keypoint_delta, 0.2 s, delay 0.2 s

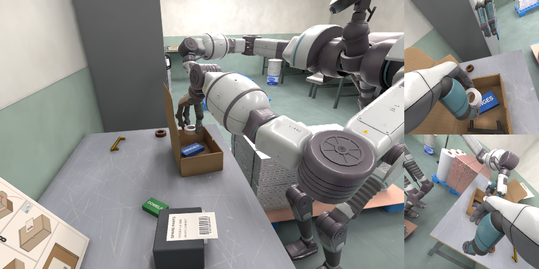R -36 317 1108, 0 100 1, 18 1 -98, 61, tips 21 17 153, 30 99 154, 6 99 154. L -50 365 812, 1 100 0, 67 -1 -75, 49, tips 21 -20 153, 30 -89 154, 5 -89 155. Base. Camera 496, -1 44 90, 100 2 0

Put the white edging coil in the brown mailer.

R500500500501499494500499503t500500500i500500500m500499500 L496570511487500512508499490t501484498i500510498m500506499 B500500500
